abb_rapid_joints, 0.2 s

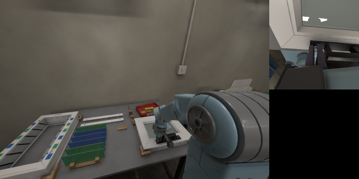R joints 6 1 -4 132 -14 53 -42, 367 -56 63, 1 0 -100, 30 -95 1, 7. Torso joints 354. Camera 30 164 558, 90 -20 -40, -22 -98 0
MoveAbsJ [6.4,1.5,-3.9,132.1,-14.0,53.3,-42.2], vmax, fine, tool0;
g_MoveTo 7.1;
Set_torso [354.3];

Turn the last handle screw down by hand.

MoveAbsJ [5.9,1.7,-4.5,131.8,-13.7,53.3,-18.4], vmax, fine, tool0;
g_MoveTo 0.1;
